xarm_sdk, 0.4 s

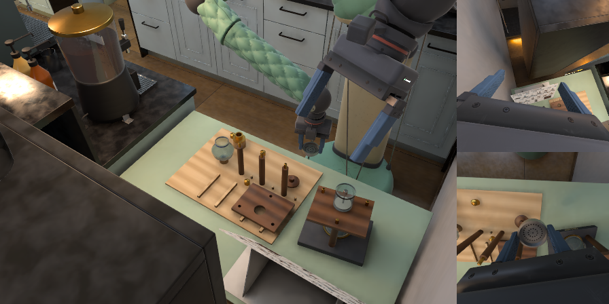R 643 53 186, 0 0 -100, -29 96 0, 57. L 1131 296 773, 56 -20 -81, -40 -91 -6, 110. Camera 1534 449 1164, -53 -46 -72, -60 80 -7
right.set_servo_cartesian([643.3, 52.5, 186.4, 180.0, 0.1, -163.4])
right.set_gripper_position(441)
left.set_servo_cartesian([1131.0, 296.2, 772.9, -176.0, -36.0, -26.1])
left.set_gripper_position(850)

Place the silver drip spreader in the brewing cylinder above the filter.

right.set_servo_cartesian([693.7, 124.0, 241.2, 179.9, -0.2, -167.1])
right.set_gripper_position(397)
left.set_servo_cartesian([1131.4, 296.6, 772.7, -176.0, -36.0, -26.1])
